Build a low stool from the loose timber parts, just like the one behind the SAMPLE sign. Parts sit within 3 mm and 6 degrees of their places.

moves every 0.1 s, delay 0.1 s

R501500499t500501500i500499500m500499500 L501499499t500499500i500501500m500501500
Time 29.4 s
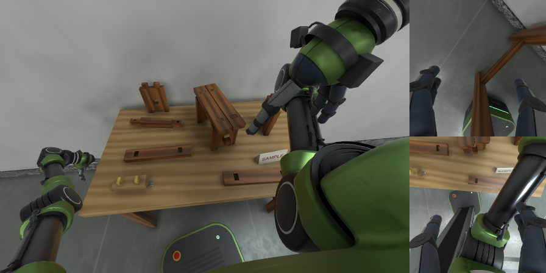C551 R537550299499600504596500527126t500425646i512574647m488574647e568562352 L338698345500600500577500564126t500575645i512426647m488426647e385619276

R501499499t500509500i500491500m500491500 L499495501501498501500t500491500i500509500m500509500
Rt500512500i500488500m500488500 L496490505502496501500t500488500i500512500m500512500
Rt500511500i500489500m500489500 L492481510503492503500t500489500i500511500m500511500
Rt500510499i500490499m500490499 L486471517505487505500t500489500i500511500m500511500
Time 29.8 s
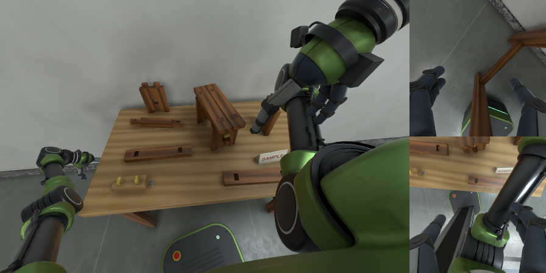C551 R537550299499600504596500527111t500435646i512563647m488563647e568562352 L337697346499600501575500566112t500565646i512436647m488436647e385620276

Rt500511500i500489500m500489500 L481458523506482508500t500489500i500511500m500511500
Rt500511500i500489500m500489500 L478447529508477510500t500489500i500511500m500511500
Rt500512500i500488500m500488500 L477437532508474511500t500489500i500511500m500511500
Rt500511500i500489500m500489500 L477431532508472512500t500489500i500511500m500511500
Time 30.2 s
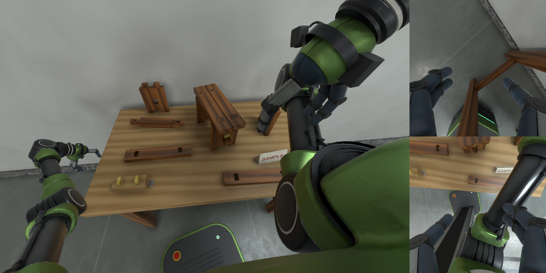C551 R537550299499600504596500527083t500449646i512549647m488549647e568562352 L330682355488599507557501582083t500551646i512450647m488450647e388622276

Rt500503500i500498500m500498500 L479427529508471514500t500489500i500511500m500511500
Rt500513499i500490500m500490500 L482424525507471515500t500489500i500511500m500511500
Rt500503500i500498500m500498500 L487421521506471515500t500496500i500503500m500503500
Rt500513498i500490499m500490499 L492419515504471515500t500487498i500510499m500510499
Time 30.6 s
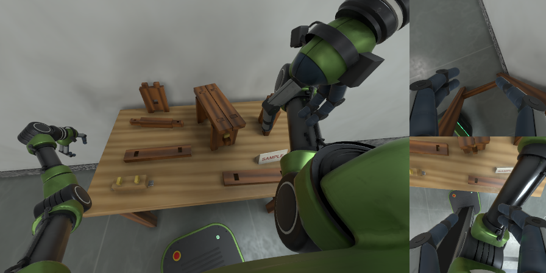C551 R537550299499600504596500527065t500459646i512541647m488541647e568562352 L324662363473596508533501595061t500539646i512461647m488461647e390622278

Rt500497500i500501500m500501500 L497418510503470516500t500497499i500503499m500503499
L502418503502470516500t500488498i500510499m500510499
L507419497501470516500t500503500i500499500m500499500
L512419491499471516500t500504501
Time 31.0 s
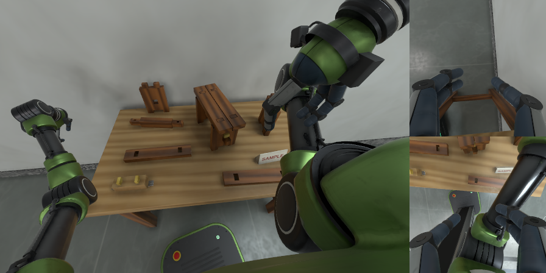C551 R537550299499600504596500527065t500459645i512540647m488540647e568562352 L322633366454589498497501600044t500530644i512469646m488469646e395618286

R500499498 L517421486498471516500t500506501
L521423481496471515500
L522430478495472514500
L522438477495474512500
